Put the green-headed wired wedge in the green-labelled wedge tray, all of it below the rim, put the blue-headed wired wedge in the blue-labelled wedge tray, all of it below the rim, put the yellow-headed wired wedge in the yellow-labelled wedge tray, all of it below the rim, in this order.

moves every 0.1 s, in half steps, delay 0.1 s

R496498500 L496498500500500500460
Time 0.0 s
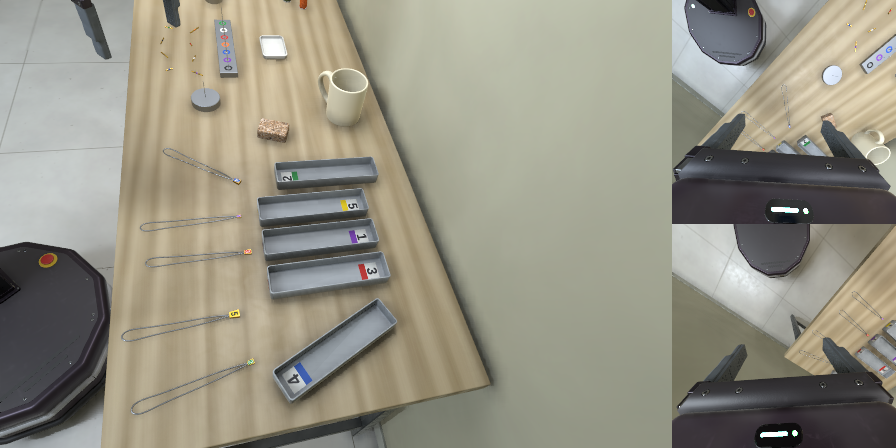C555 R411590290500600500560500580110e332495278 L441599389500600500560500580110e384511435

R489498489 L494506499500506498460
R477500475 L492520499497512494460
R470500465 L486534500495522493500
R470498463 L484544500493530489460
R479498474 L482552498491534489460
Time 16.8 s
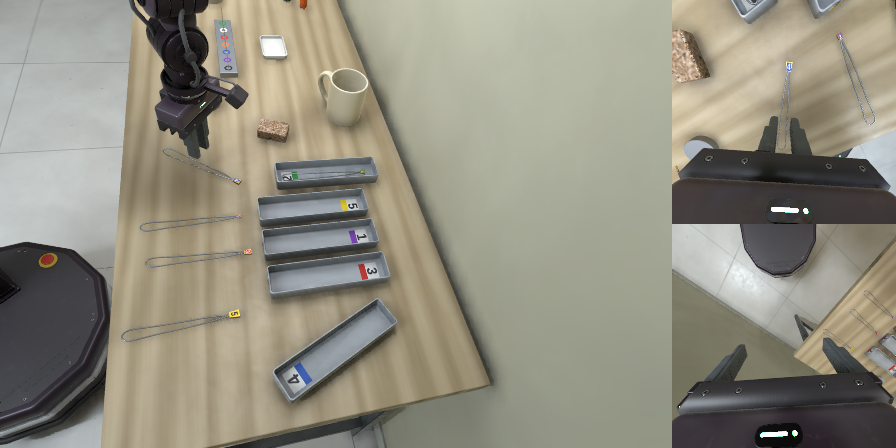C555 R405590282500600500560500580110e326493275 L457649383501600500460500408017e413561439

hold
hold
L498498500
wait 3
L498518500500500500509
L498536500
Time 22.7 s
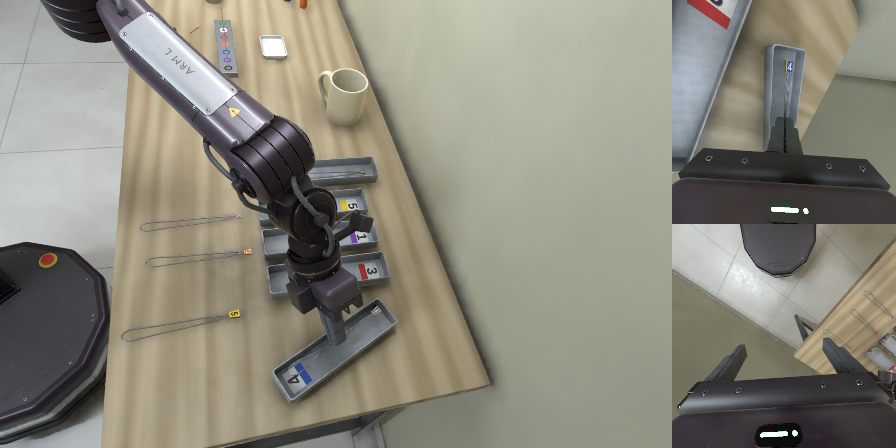C555 R405590282500600500560500580110e326493275 L521651298532585458551447432001e437570367

L501512494
L497504494
L494498499
hold
hold
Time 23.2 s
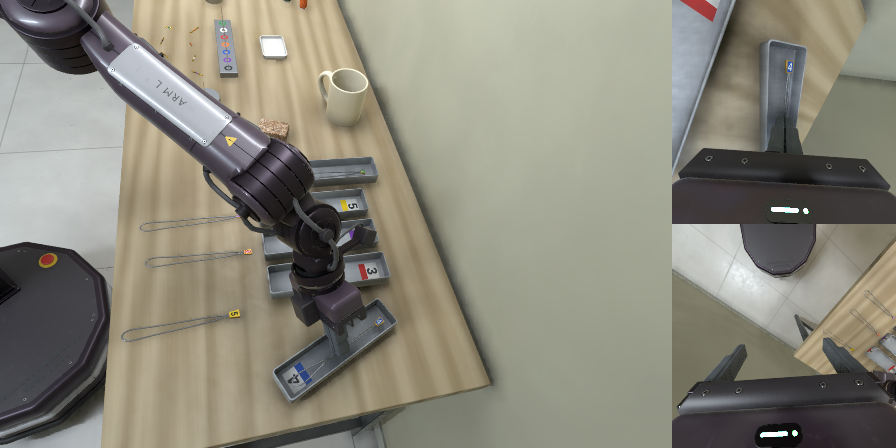C555 R405590281500600500560500580110e326493275 L523655296532585458551447432001e434574358

hold
hold
L492496501500500500515
hold
hold
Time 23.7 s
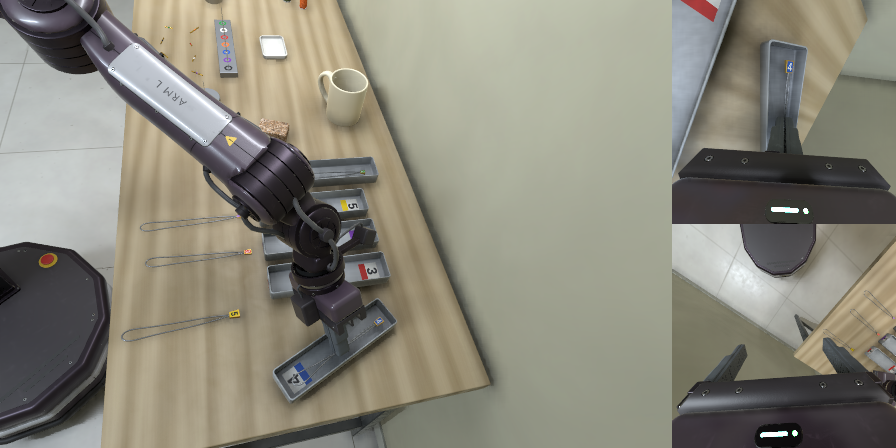C555 R405590282500600500560500580110e326493275 L523655296532585458551447432001e434574358

hold
hold
hold
hold
hold
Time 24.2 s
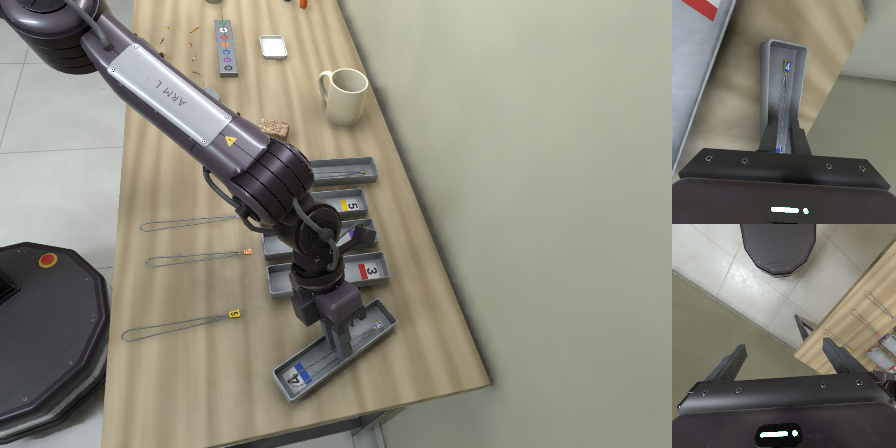C555 R405590282500600500560500580110e326493275 L522655296532585458551447432016e434574358

hold
hold
L489486509
L484472516
L484452518
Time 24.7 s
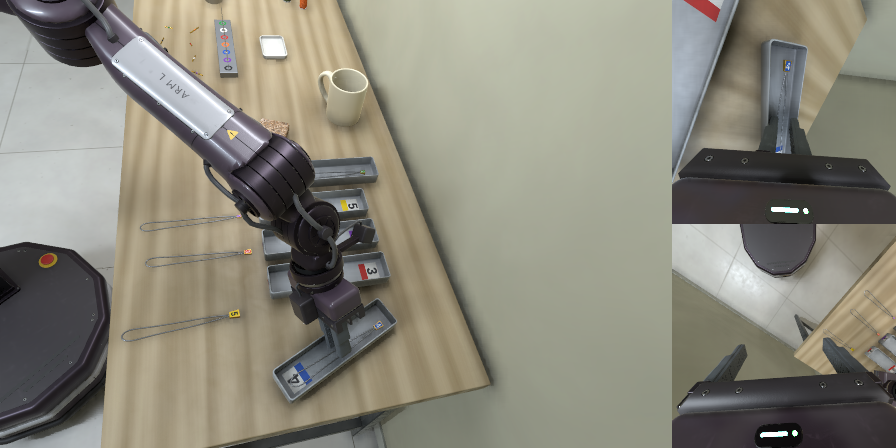C555 R405590281500600500560500580110e326493275 L522653297532585458551447432016e435573361

L484444516
L489450509
L492464501
L494482499
hold
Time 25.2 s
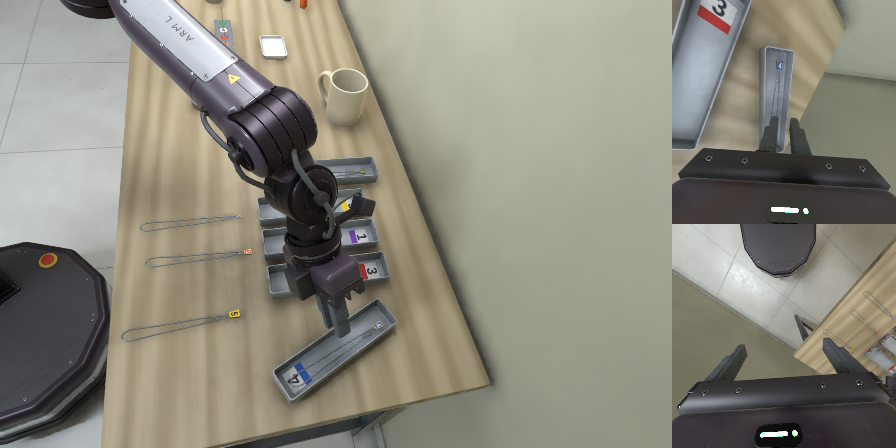C555 R404590282500600500560500580110e326493275 L520642299532585458551447432016e438565373

hold
hold
hold
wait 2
L494498501
hold
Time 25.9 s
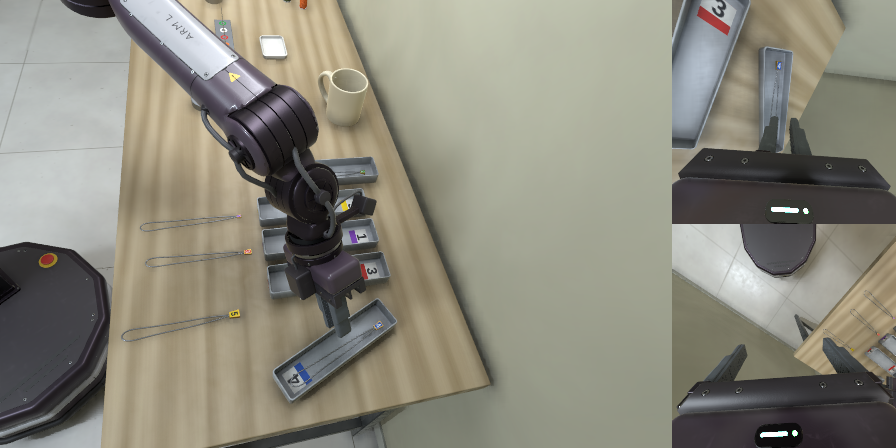C555 R405590282500600500560500580110e326493275 L520642300532585458551447432016e438565373

hold
hold
L472500503506506503509
L448504506513510507500
L424506507517514510500
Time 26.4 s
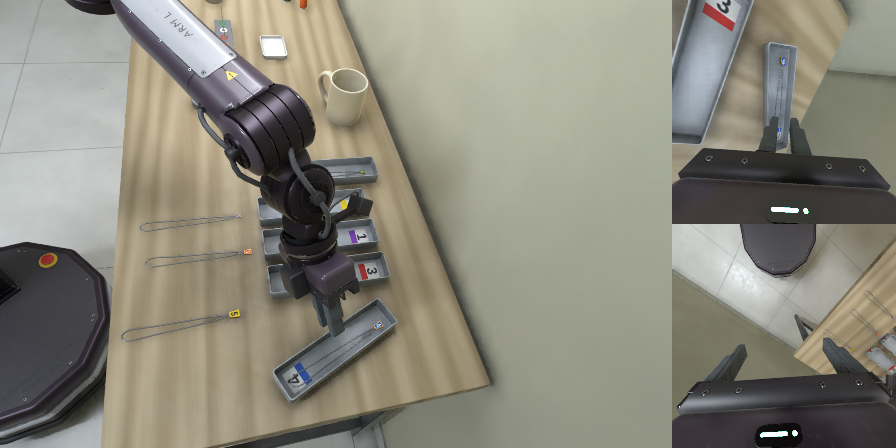C555 R405590282500600500560500580110e326493275 L516642300529587460550450429016e438564374

L406508509522516514500
L400510510524518515500e501476492
L396512510526520515500e500480486
L398510510528520513500
L398510510528520513500
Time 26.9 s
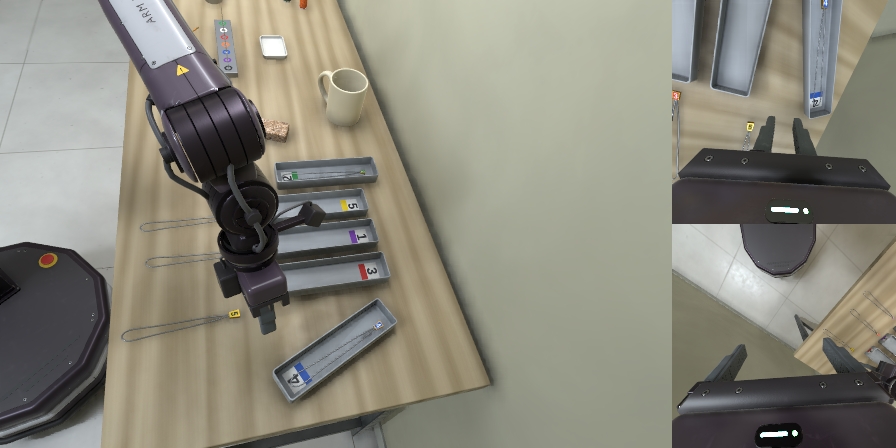C555 R404590282500600500560500580110e326492275 L491646303512596476541473413025e439559377

L398508510528520513500
L403508511527518511500
L423506509521514508500e494486466
L444504507515512506500e494480468
L468500504508506503500
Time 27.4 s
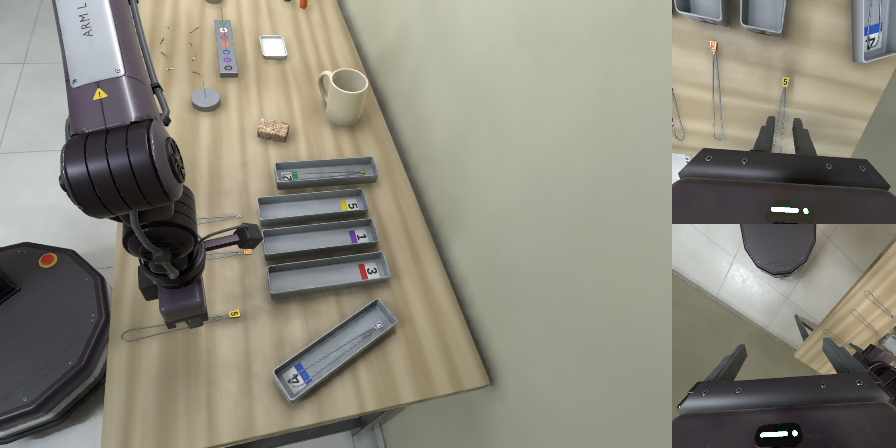C555 R404590282500600500560500580110e326493275 L468648305501600498528497404025e438556372

hold
hold
hold
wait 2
L498498498
hold
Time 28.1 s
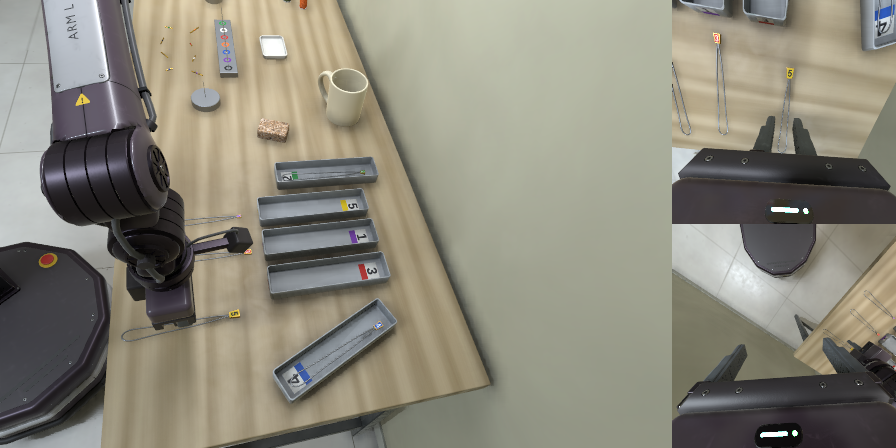C555 R405590282500600500560500580110e326492275 L465648306500600500527500404025e438554370

L498500498
hold
hold
hold
L500516500500502500500
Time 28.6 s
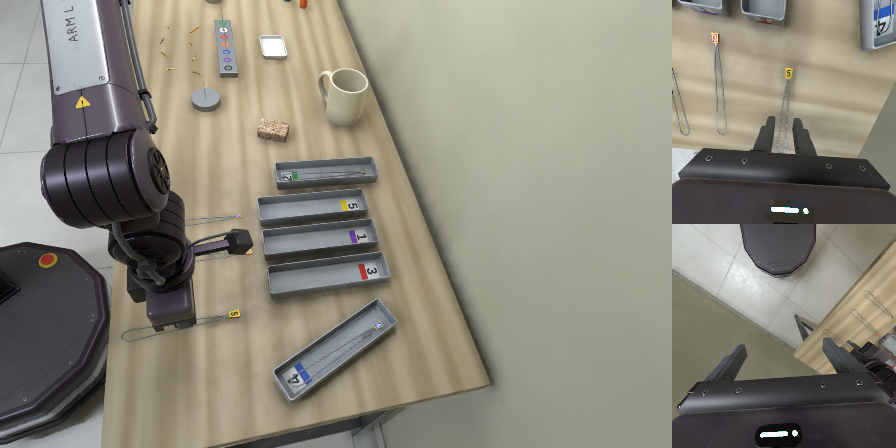C555 R405590282500600500560500580110e326492275 L466649305500600500527500404025e438554370

L504534500
L502542500
L500536500
L496526500
L496516500
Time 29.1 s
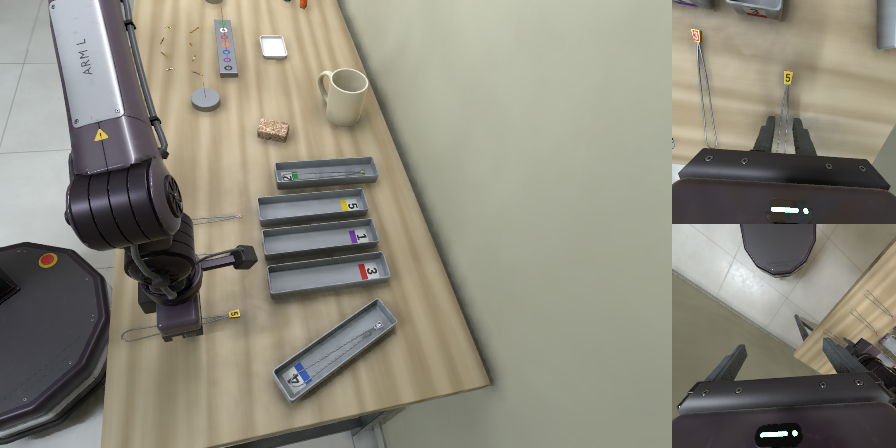C555 R405590282500600500560500580110e326492275 L467658305500600500526500403025e437559367

hold
hold
hold
L498502500500502500475
hold
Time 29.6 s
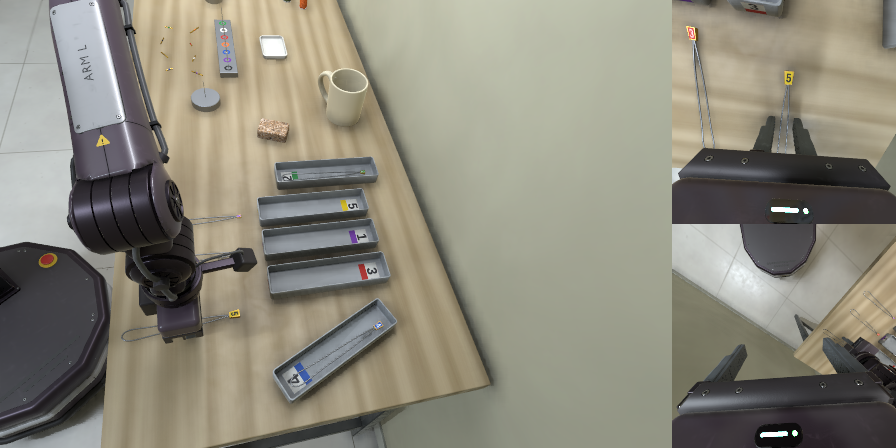C555 R404590282500600500560500580110e326492275 L466659305500600500526500403025e437560367

hold
hold
hold
L496502500
hold
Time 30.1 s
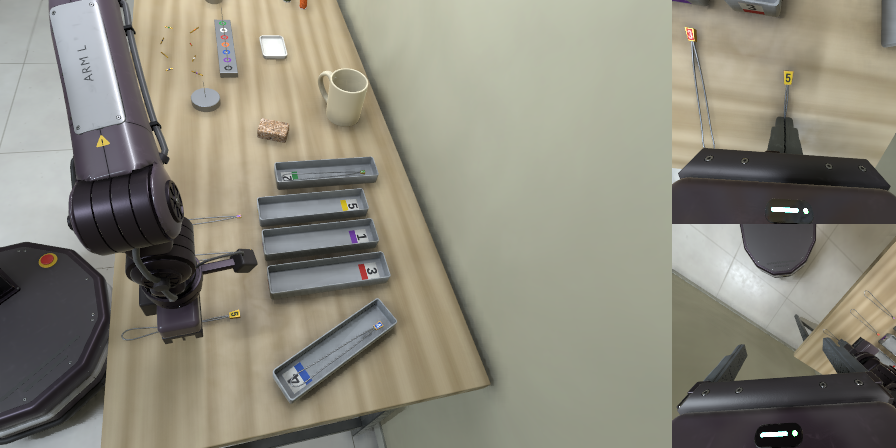C555 R404590282500600500560500580110e326492275 L466659305500600500525500403001e437560367

hold
L496478500
L498454504
L512438517
L527442539502500498500
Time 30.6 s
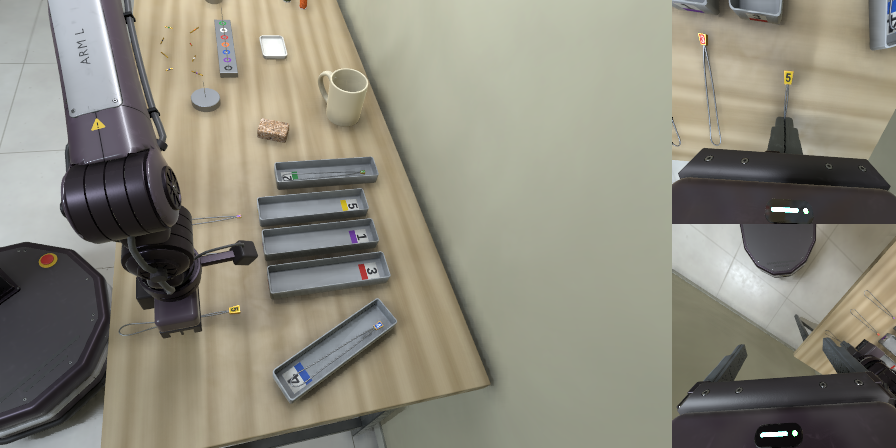C555 R405590281500600500560500580110e326492275 L467653306500600500525500403001e438558368

L545462561
L562486579502500498500e503486540
L569498587502502498500
L567500587500502496500
L566500585500502496500
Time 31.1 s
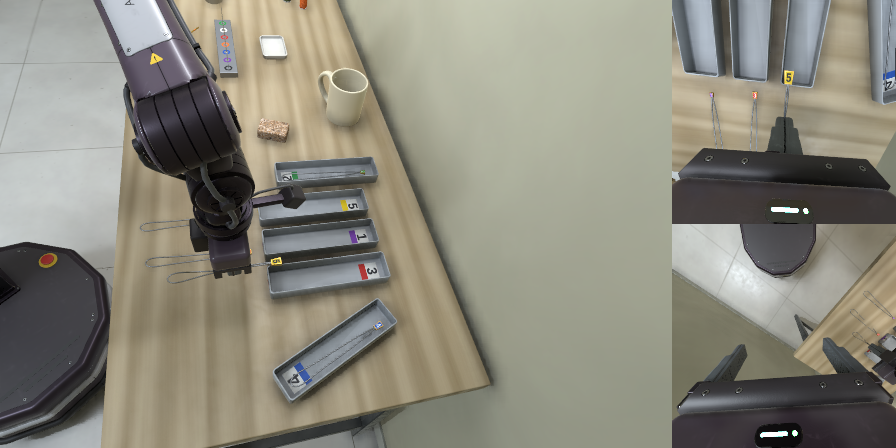C555 R405590282500600500560500580110e326493275 L483647325502600501524500403001e438552379

L566498585502502496500
L564498585
L564498585502502496500
L567500587
L564498583502502496500
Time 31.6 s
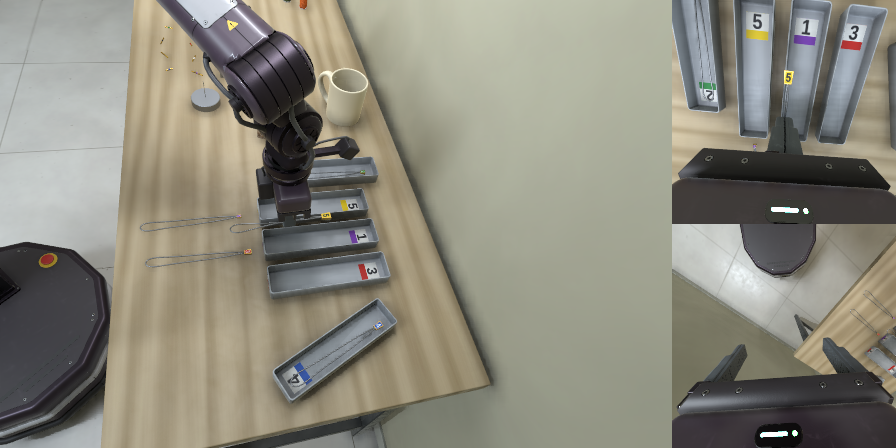C555 R405590282500600500560500580110e326493275 L502647349505600501522500402001e438554387

L552498568
L536498548
L517496524500500498500
hold
hold
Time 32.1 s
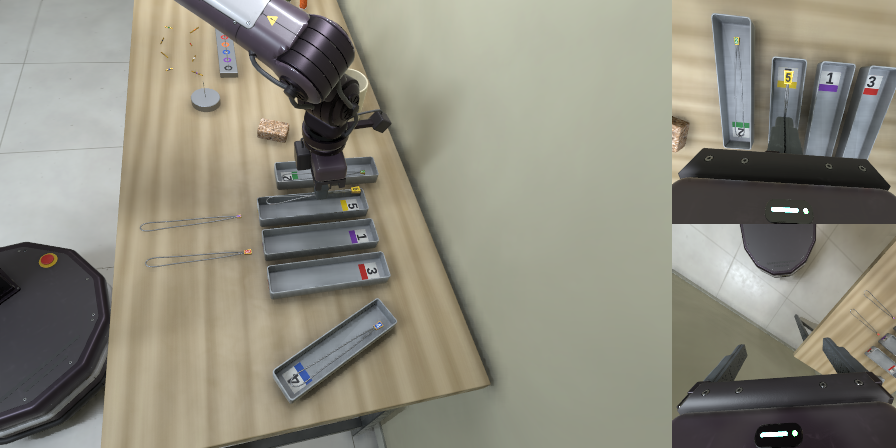C555 R405590282500600500560500580110e326493275 L513647363506600501521500402001e439557384

hold
L496498500
hold
L494506501
L494520501
L494530501
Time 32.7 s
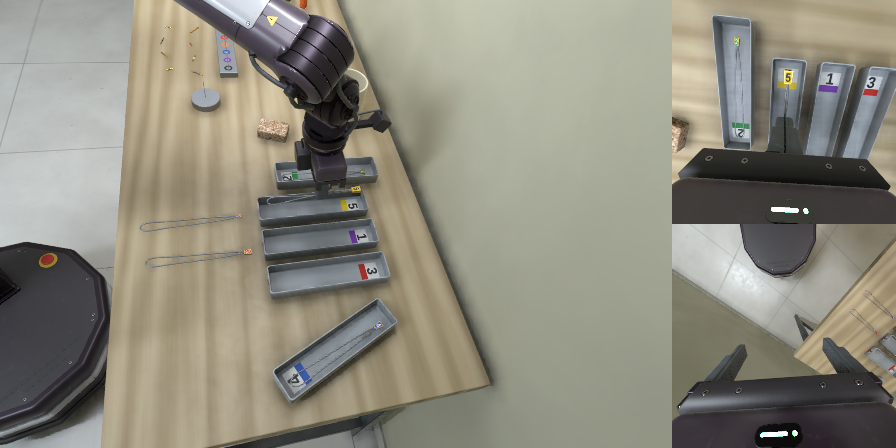C555 R405590282500600500560500580110e326493275 L513648363507600502521500402001e439558384

L496530498
L496526498
L494524501
L494516501
L494506501500500498500
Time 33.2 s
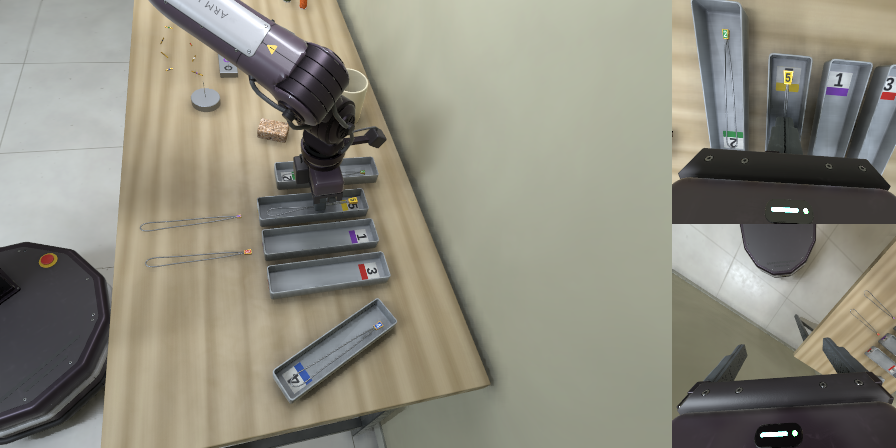C555 R405590282500600500560500580110e326493275 L513656362506600502521500402001e439563381

hold
hold
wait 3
L494496501
hold
hold
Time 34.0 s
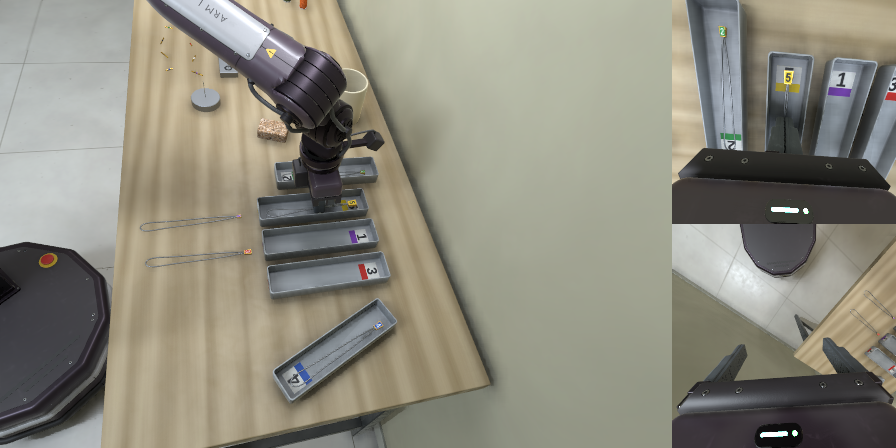C555 R405590282500600500560500580110e326493275 L513657363507600502521500402001e439563382

hold
L494498501500500500514
hold
hold
L494496501
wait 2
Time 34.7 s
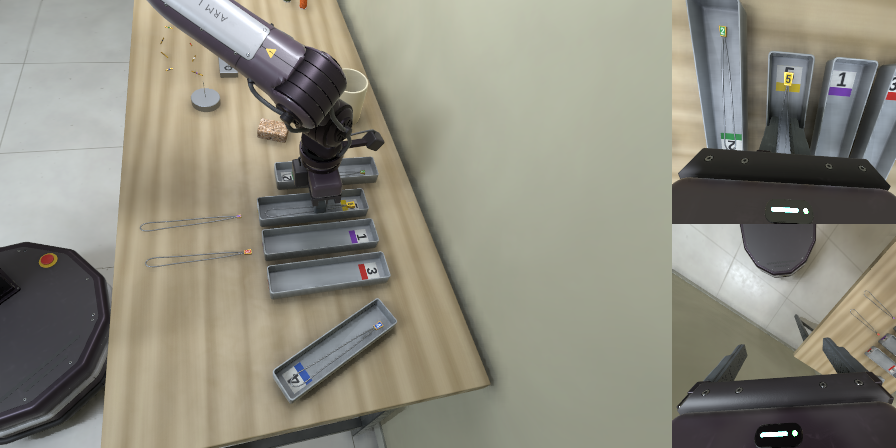C555 R405590282500600500560500580110e326493275 L513657363507600501521500402015e439563382

hold
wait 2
L494476501
L494452501
L488432501
L476422505
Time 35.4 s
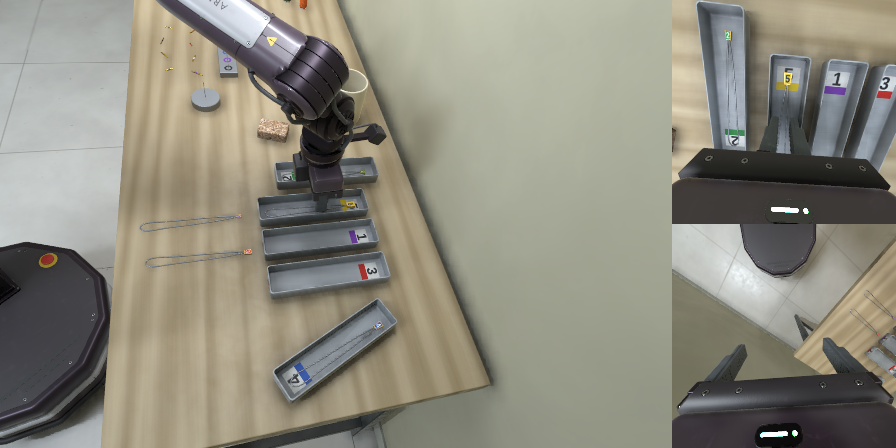C555 R405590282500600500560500580110e326493275 L513652363507600501521500402015e439560384

L457420507
L443424509
L446440506
L460458505
L478480501
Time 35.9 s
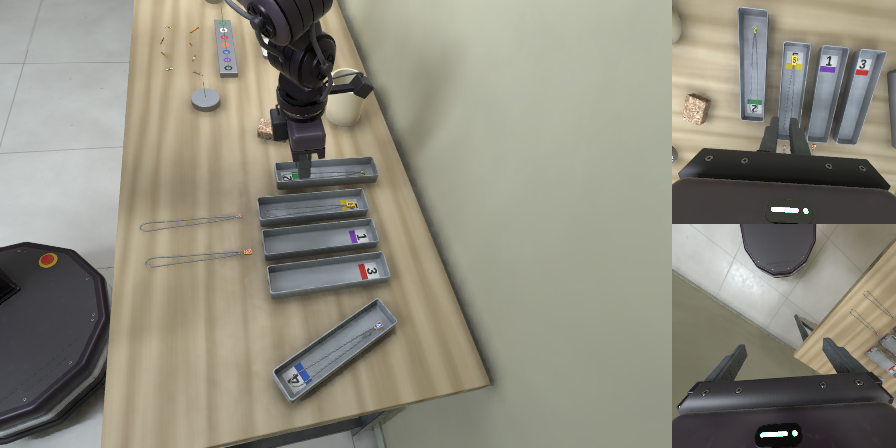C555 R404590282500600500560500580110e326493275 L503633364508600501521500402015e435548401

L492494499
hold
hold
hold
hold
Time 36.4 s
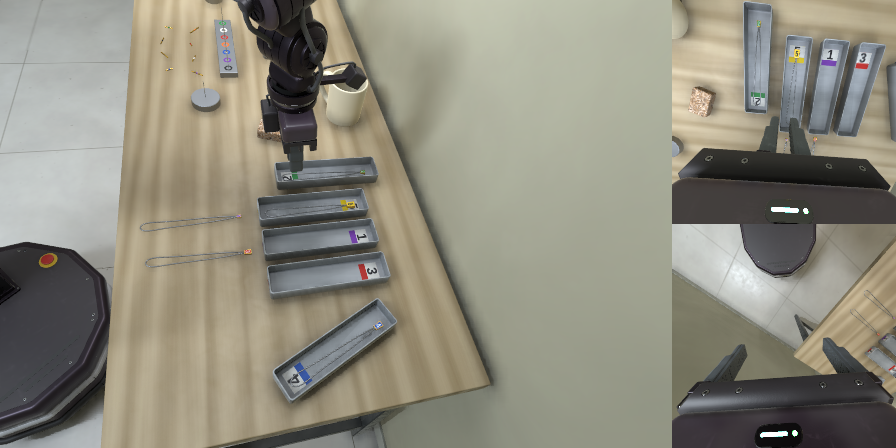C555 R405590281500600500560500580110e326493275 L500631364507600502521500402015e435547404

hold
hold
hold
hold
hold
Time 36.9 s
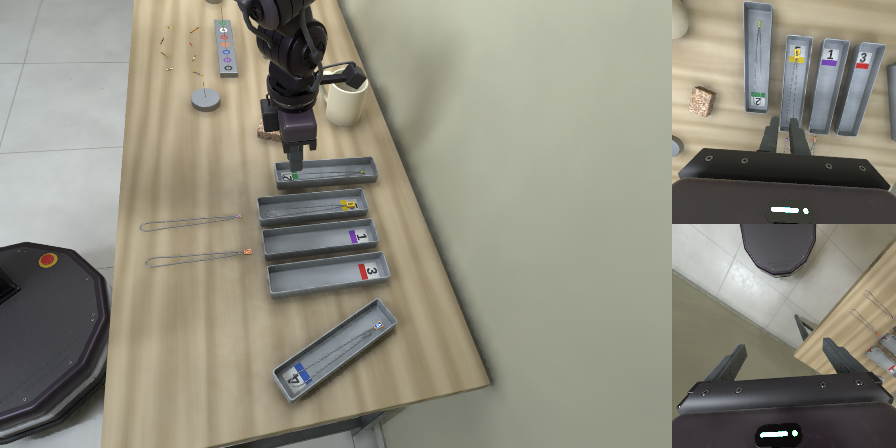C555 R405590282500600500560500580110e326493275 L500631364507600501521500402015e435547404

hold
hold
hold
hold
hold
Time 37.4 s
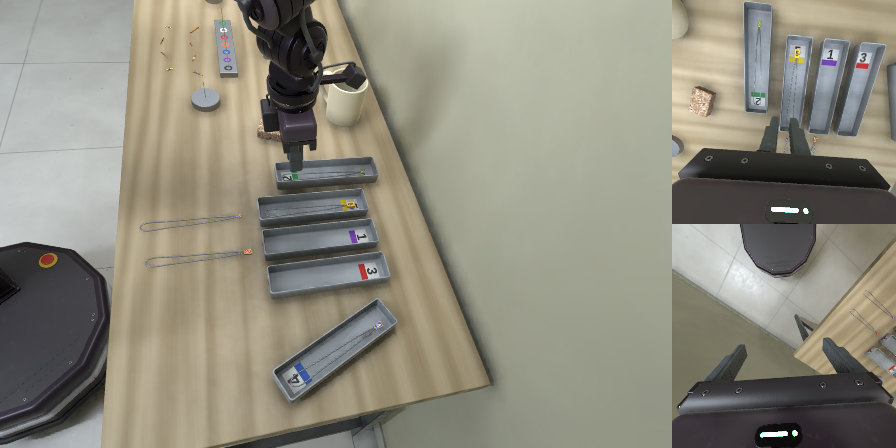C555 R405590282500600500560500580110e326493275 L500631364507600501521500402015e435547404

done
